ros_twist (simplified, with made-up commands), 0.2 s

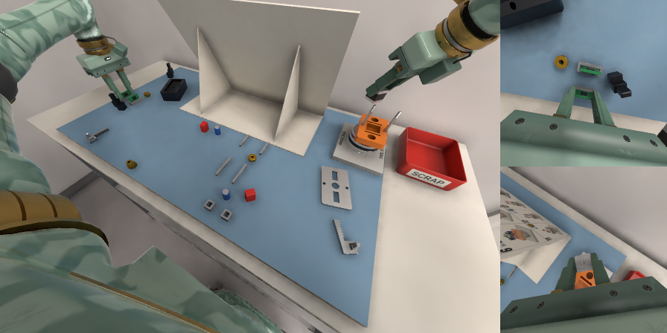R 687 -29 140, 34 37 -87, 75 -67 0, 28. L 480 682 36, 0 0 -100, -100 0 0, 31. Base. Head 30 52. Camera 221 38 327, 53 31 -79, 50 -86 0

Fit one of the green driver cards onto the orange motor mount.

right_twist: {linear: {x: -0.131, y: -0.058, z: 0.147}, angular: {x: 0.00, y: 0.00, z: 1.69}}
right_gripper: {position: 0.017}
left_twist: {linear: {x: 0.001, y: 0.002, z: 0.000}, angular: {x: 0.00, y: 0.00, z: 0.00}}
left_gripper: {position: 0.021}
cmd_vel: {linear: {x: 0.000, y: 0.000}, angular: {z: 0.00}}
head: {pan: 0.00, tilt: 0.00}
